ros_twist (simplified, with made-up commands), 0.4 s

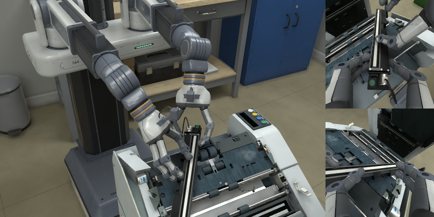R 780 -96 125, 62 31 -72, 60 -78 17, 71, tips 0 -44 145, 12 44 146, -12 44 146. L 709 -21 119, 45 -32 -83, -68 -73 -9, 38, tips 0 27 145, 12 -27 146, -12 -28 146. Camera 1257 -416 695, -71 40 -58, 49 87 -1

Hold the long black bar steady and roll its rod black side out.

right_twist: {linear: {x: 0.013, y: 0.013, z: 0.003}, angular: {x: 0.00, y: -0.01, z: -0.02}}
right_gripper: {position: 0.074}
right_thumb: {thumb_x: 0.000, thumb_y: 0.000, thumb_z: 0.000}
right_index: {index_x: 0.000, index_y: 0.000, index_z: 0.000}
right_middle: {middle_x: 0.000, middle_y: 0.000, middle_z: 0.000}
left_twist: {linear: {x: 0.001, y: 0.001, z: 0.000}, angular: {x: 0.00, y: 0.00, z: 0.00}}
left_gripper: {position: 0.023}
left_thumb: {thumb_x: 0.000, thumb_y: 0.000, thumb_z: 0.000}
left_index: {index_x: 0.000, index_y: 0.000, index_z: 0.000}
left_middle: {middle_x: 0.000, middle_y: 0.000, middle_z: 0.000}
